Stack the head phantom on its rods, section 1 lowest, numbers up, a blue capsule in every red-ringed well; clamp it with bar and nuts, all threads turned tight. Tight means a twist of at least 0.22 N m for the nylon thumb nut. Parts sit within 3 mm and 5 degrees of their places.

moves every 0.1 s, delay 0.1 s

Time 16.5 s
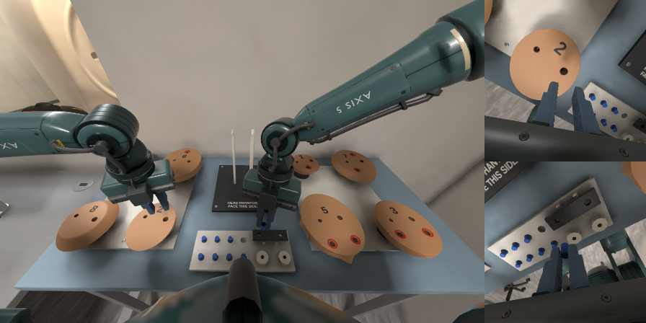C540 R515592298492597475594500467010e577493293 L453587305497600506594501535020e383524280 E500540

R551498492e564528480 L541512491503500501500
R550498492e562534475 L531517490503500500500
R550499493e558538469 L522523491502500500500
R543502494e546537470 L512524494
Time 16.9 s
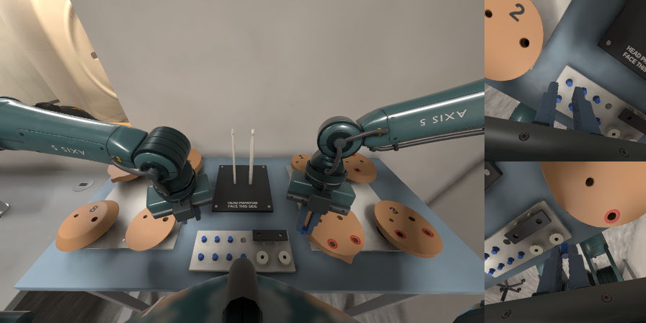C540 R540590294491597475594500467010e612510280 L472594301495599511594501535020e402523297 E500540

R536504495e535534473 L506525497
R523510496e521527484 L502523498501500500500
R511514498 L501519499
R504510500 L500510500
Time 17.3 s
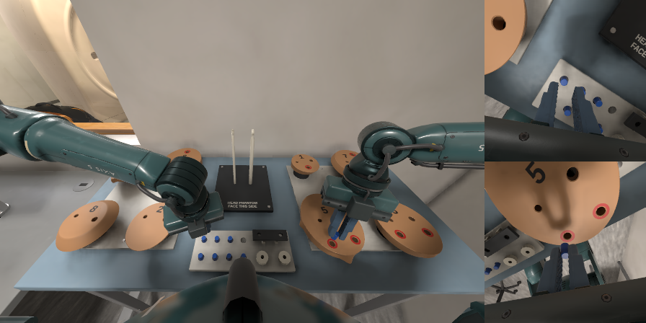C540 R553593293492596475594500467010e623521272 L475605300494599512594501535020e406528301 E500540

R501503500500501500500
hold
hold
R498503500 L500507501
